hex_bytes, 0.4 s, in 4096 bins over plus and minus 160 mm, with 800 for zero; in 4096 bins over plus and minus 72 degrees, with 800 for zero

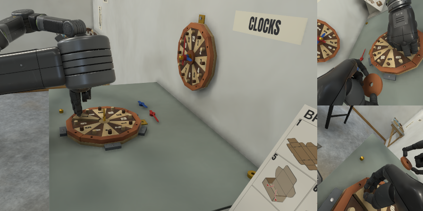R -272 401 853, 4 100 4, -40 -2 92, 5, tips 15 35 124, 23 54 125, 6 54 126, -10 43 56, -22 41 51. L -251 333 1022, 0 100 0, -88 0 48, 30, tips 16 -16 108, 16 -78 109, 7 -45 64, -10 -43 56, -22 -42 51. Base. Camera 455, 2 39 92, 100 -5 0

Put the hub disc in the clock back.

81780D85D81E7C27FDFFF7F38027F5800800800800800800800800800800800800800800800800800800D79800800800800800800800800800800800800800800800800800800
